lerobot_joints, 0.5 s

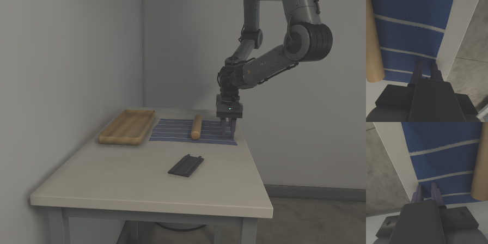R joints -13 31 -63 103 -6 -70 -16, 116 -91 14, 0 0 -100, 100 -3 0, 24. L joints -18 26 -58 102 7 -71 -37, 122 80 15, 0 0 -100, -100 3 0, 24. Torso joints 631. Base. Camera 236 1229 374, 5 -96 -26, -100 -6 3
{"right_j1.pos": -12.6, "right_j2.pos": 30.6, "right_j3.pos": -62.6, "right_j4.pos": 103.5, "right_j5.pos": -5.9, "right_j6.pos": -70.5, "right_j7.pos": -15.8, "right_grip.pos": 26, "left_j1.pos": -17.5, "left_j2.pos": 25.9, "left_j3.pos": -58.2, "left_j4.pos": 102.5, "left_j5.pos": 6.8, "left_j6.pos": -71.4, "left_j7.pos": -36.6, "left_grip.pos": 26, "t1.pos": 631.2, "forward.pos": 0.0, "left.pos": 0.0, "turn_left.pos": 0.0}

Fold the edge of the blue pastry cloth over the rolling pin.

{"right_j1.pos": -12.3, "right_j2.pos": 30.3, "right_j3.pos": -62.5, "right_j4.pos": 102.3, "right_j5.pos": -6.4, "right_j6.pos": -69.7, "right_j7.pos": -16.1, "right_grip.pos": 26, "left_j1.pos": -17.5, "left_j2.pos": 25.1, "left_j3.pos": -57.4, "left_j4.pos": 101.1, "left_j5.pos": 5.9, "left_j6.pos": -70.8, "left_j7.pos": -36.7, "left_grip.pos": 26, "t1.pos": 630.4, "forward.pos": -0.2, "left.pos": 0.1, "turn_left.pos": 0.0}
